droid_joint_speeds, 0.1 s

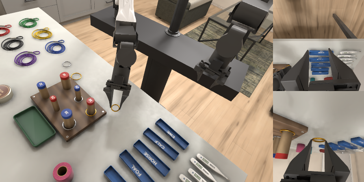R joints 39 54 68 16 99 9, 542 67 49, 61 31 -73, -45 89 -1, 32. L joints 2 -6 117 55 89 -1, 316 291 162, 23 -2 -97, 4 100 -1, 48. Camera 853 284 574, -60 -28 -75, -56 81 14

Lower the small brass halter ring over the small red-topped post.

[-0.29, -0.27, -0.39, 0.41, 0.11, 0.10, 0.71, 0.00, 0.00, 0.00, 0.00, 0.00, 0.00, 0.36]
